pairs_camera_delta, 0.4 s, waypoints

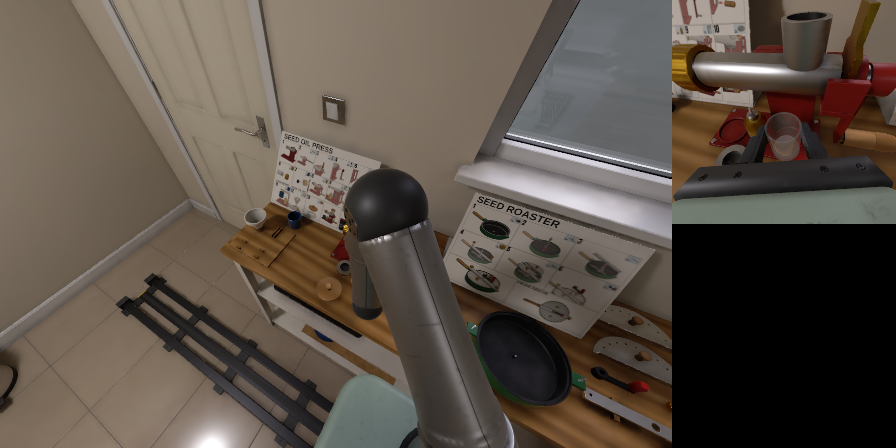R 125 121 809, 22 -31 92, 97 18 -17, 46. Base. Head 29 49. Camera 1588, 0 -66 -76

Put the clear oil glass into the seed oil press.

position x=+6 y=-6 z=+7 rotation rx=-0.2 ry=+0.0 rz=+0.0 grip=-10 | base forward=+0 left=+0 turn_left=+0.0
